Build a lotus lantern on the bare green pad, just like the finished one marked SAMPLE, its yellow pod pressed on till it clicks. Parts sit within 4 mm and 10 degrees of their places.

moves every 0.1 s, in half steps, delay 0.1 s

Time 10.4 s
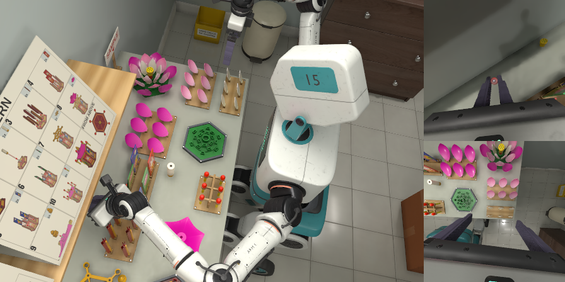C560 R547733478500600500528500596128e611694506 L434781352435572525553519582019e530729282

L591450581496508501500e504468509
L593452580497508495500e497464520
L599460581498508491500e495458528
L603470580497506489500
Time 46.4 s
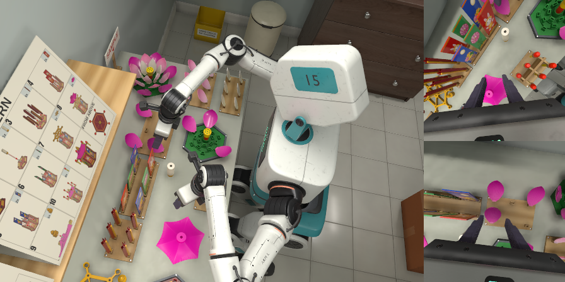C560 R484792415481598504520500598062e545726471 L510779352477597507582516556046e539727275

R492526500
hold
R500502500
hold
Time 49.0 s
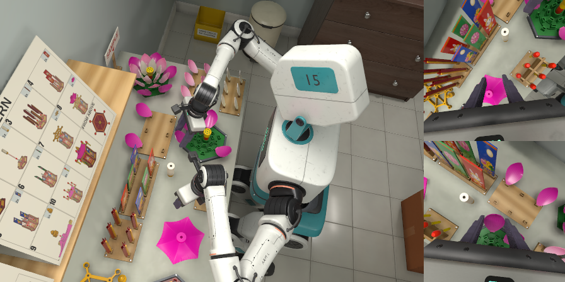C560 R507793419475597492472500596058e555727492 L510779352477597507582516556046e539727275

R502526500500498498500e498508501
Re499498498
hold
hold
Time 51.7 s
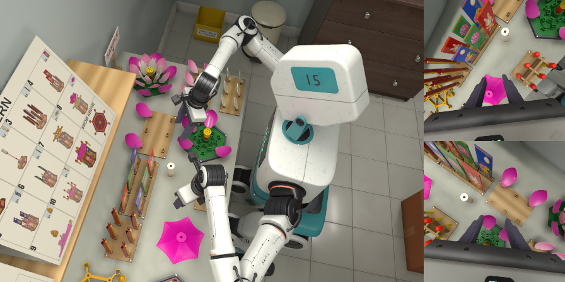C560 R503783424476597493475501597062e557724494 L510779352477597507582516556046e539727275

R404524585501536496500
R405530587500538498500
R408534584502536499500
R413538575504532501500
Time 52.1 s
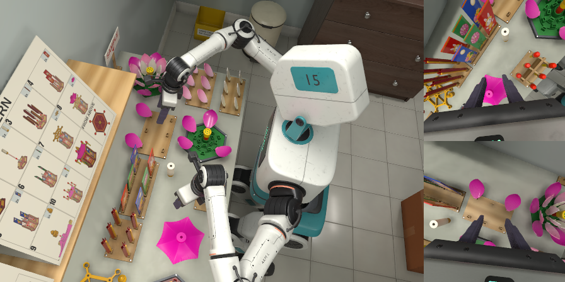C560 R483787442479598499502502600062e554727492 L510779352477597507582516556046e539727275

R432540555502524500500
R461540531501512502500
R483532510
hold
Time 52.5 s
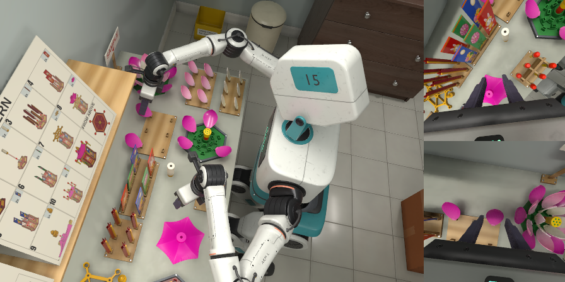C560 R469795454481598503519501598062e549733486 L510779352477597507582516556046e539727275

hold
R500500500
hold
R498506500
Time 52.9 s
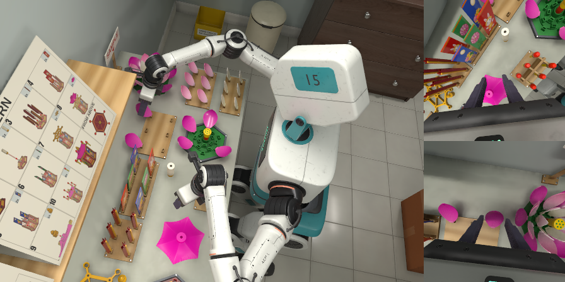C560 R469797455479598504519500598062e549734487 L510779352477597507582516556046e539727275

R496514501
R496522501
R496526501
R496522499
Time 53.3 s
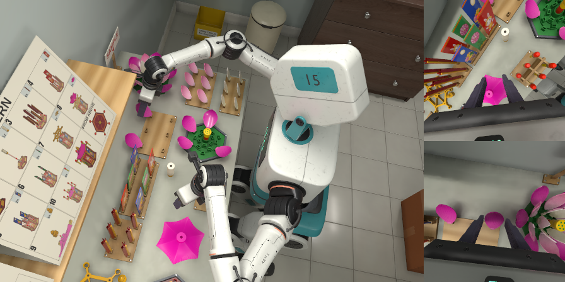C560 R468800455479598504519500598062e549735486 L510779352477597507582516556046e539727275

R496514499
R498508501500500500460
R500504502500500500460
R500502500500500500460
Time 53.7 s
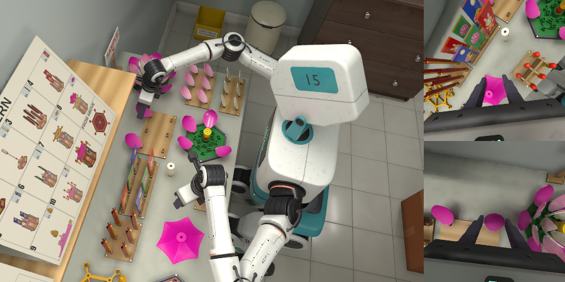C560 R467803455479598504519500598062e548737486 L510779352477597507582516556046e539727275

hold
hold
R500500500500500500490
R500490500500500500490
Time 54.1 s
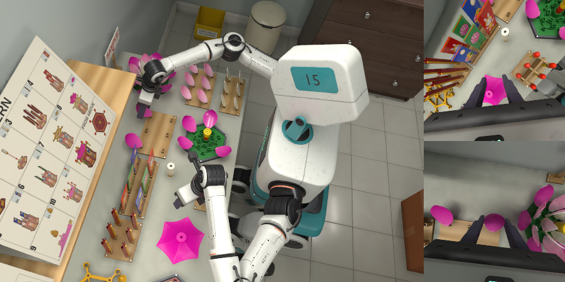C560 R467803455479598504519500598058e548737486 L510779352477597507582516556046e539727275

R500474500500500500490
R511460497499512498500
R531458491495530495500
R557462486491550494500
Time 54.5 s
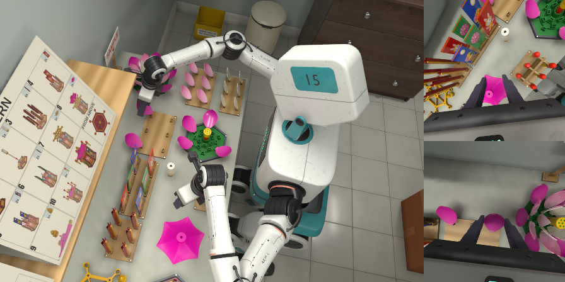C560 R469797454481598504526501597058e549735486 L510779352477597507582516556046e539727275

R584466480490572491500e524464527
R599468478491584487500
R605468477491588485500
R605470475493590488500
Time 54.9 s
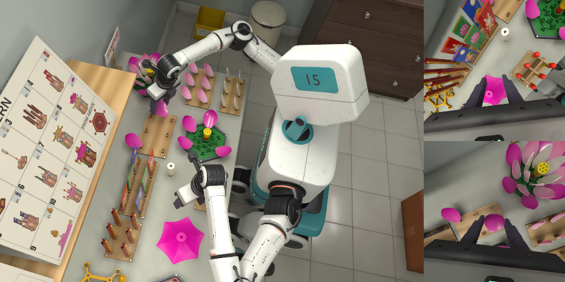C560 R487790450489599506572504569058e554728491 L510779352477597507582516556046e539727275

R606468473495592488500
R606468473499592487500e526462511
R605468475502592486500e525460506
R605470475503592486500e526460505
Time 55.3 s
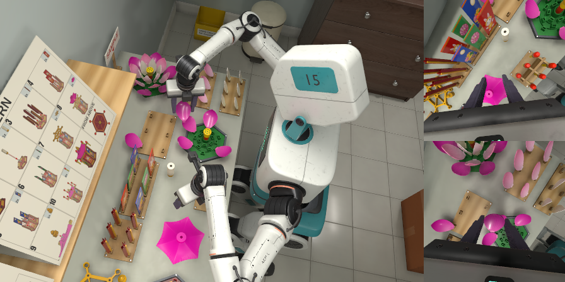C560 R510783444501600507600499507058e560720495 L510779352477597507582516556046e539727275

R605474475507592489500e528458503
R606482473511590490500e527460501
R606490473513590489500e525462498
R601508476513586489500e522468495
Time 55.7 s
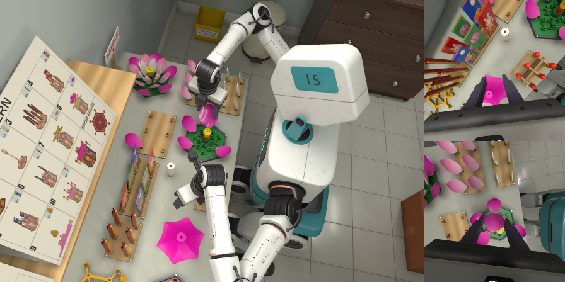C560 R533778439513599508581494441058e566711496 L510779352477597507582516556046e539727275

R592532478515580491500e517476496
R573556482512564493500e503492495
R549578486508542494500e487508493
R527578492505524495500
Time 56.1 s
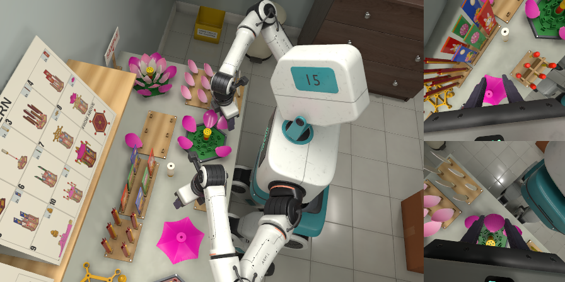C560 R551787435523597509539499408058e569706495 L510779352477597507582516556046e539727275

R511560497
R502534499
R500514500
hold
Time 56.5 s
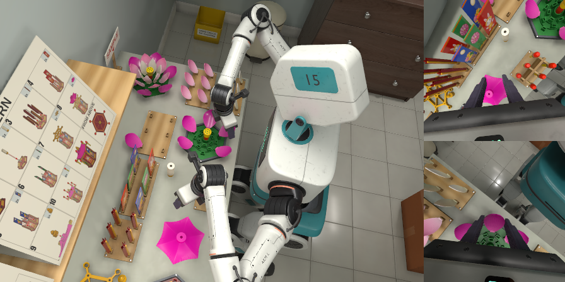C560 R554798434525596509533500406058e565709494 L510779352477597507582516556046e539727275

hold
R500500500
R500502502
R500508502
R500512500
R500516500
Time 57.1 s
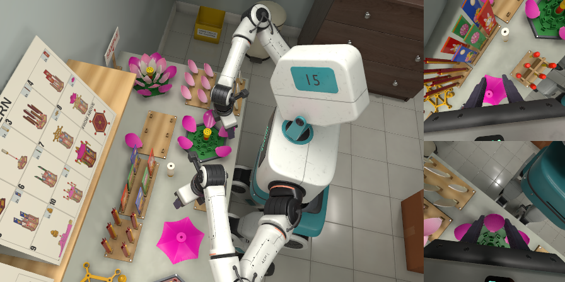C560 R554799434525597509533500406058e565710494 L510779352477597507582516556046e539727275

R502516500
R502510500
hold
R500500500
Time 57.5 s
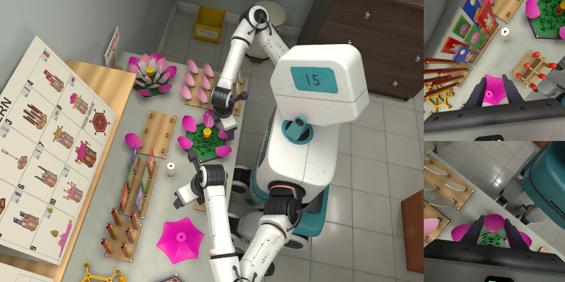C560 R554802434524597509533500406058e564711494 L510779352477597507582516556046e539727275

hold
R500500500498500500510
R500500500500500500508
hold
hold
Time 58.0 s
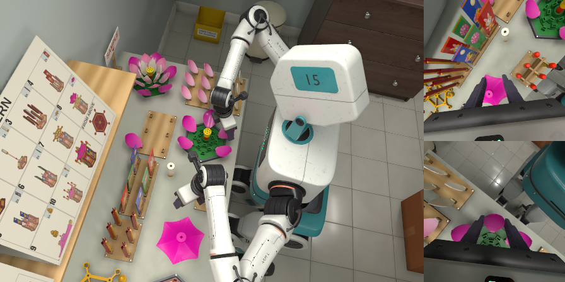C560 R554802434525597509533500406067e564711494 L510779352477597507582516556046e539727275

R500496500
R500478500
R494456499500500502496
R467440493500504506500
